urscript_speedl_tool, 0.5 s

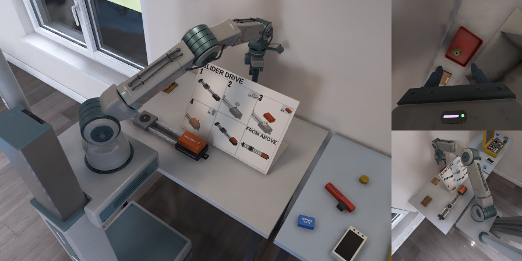R 245 789 1068, 0 100 0, -1 0 -100, 69. Base. Camera 960, 0 72 69, 100 0 0

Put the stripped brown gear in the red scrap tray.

halt
